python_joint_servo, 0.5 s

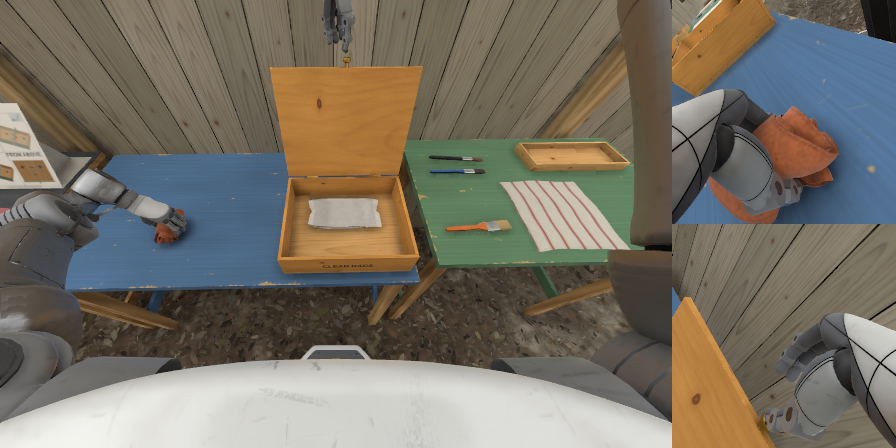R joints 120 32 -111 65 117 -40 21, 829 -4 484, 9 0 -100, 85 52 7, 40, tips 14 23 134, 25 79 135, 6 78 135, -11 79 132. L joints 54 54 -142 19 20 87 30, 561 580 15, 0 0 -100, 10 100 0, 24, tips 15 -27 133, 24 -68 135, 6 -68 135, -12 -64 132. Torso joints 798. Base. Head 0 55. Camera 129 3 685, 57 0 -82, 0 -100 0
right.servo_j([2.087, 0.563, -1.943, 1.139, 2.037, -0.695, 0.366])
right.gripper.move(0.040)
right.move_thumb(0.014, 0.023, 0.134)
right.move_index(0.025, 0.079, 0.135)
right.move_middle(0.006, 0.078, 0.135)
right.move_ring(-0.011, 0.079, 0.132)
left.servo_j([0.949, 0.945, -2.477, 0.325, 0.343, 1.513, 0.523])
left.gripper.move(0.024)
left.move_thumb(0.015, -0.027, 0.133)
left.move_index(0.024, -0.068, 0.135)
left.move_middle(0.006, -0.068, 0.135)
left.move_ring(-0.012, -0.064, 0.132)
torso.move(0.798)
base.move(0.000, 0.000, 0.000)
head.move(0.000, 0.960)

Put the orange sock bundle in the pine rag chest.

right.servo_j([2.089, 0.566, -1.942, 1.141, 2.038, -0.695, 0.365])
right.move_index(0.025, 0.079, 0.136)
left.servo_j([1.042, 1.132, -2.138, 0.609, -0.060, 1.404, 0.621])
left.gripper.move(0.022)
left.move_thumb(0.015, -0.028, 0.133)
left.move_index(0.025, -0.067, 0.135)
left.move_middle(0.006, -0.066, 0.136)
left.move_ring(-0.012, -0.062, 0.131)
torso.move(0.797)
